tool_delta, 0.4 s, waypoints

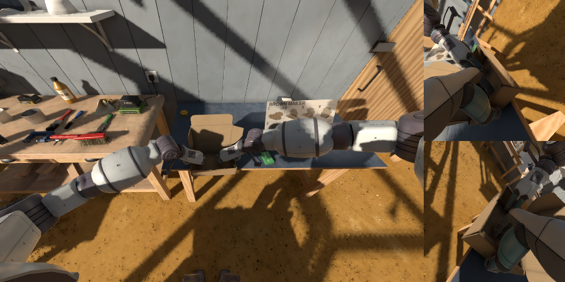R 95 688 461, 8 93 35, -99 11 -6, 59, tips 21 17 153, 28 97 154, 6 96 155. L -104 680 446, -16 89 42, -99 -14 -7, 20, tips 22 -39 153, 30 -81 154, 5 -77 154. Base. Head 0 49. Camera 1517, 0 75 66, 100 0 0

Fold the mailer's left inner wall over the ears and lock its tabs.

R505496515505500499499t500502500i502504501m500499500 L497501498500500500483t500482494i500511497m501507497 B500500500 E501500
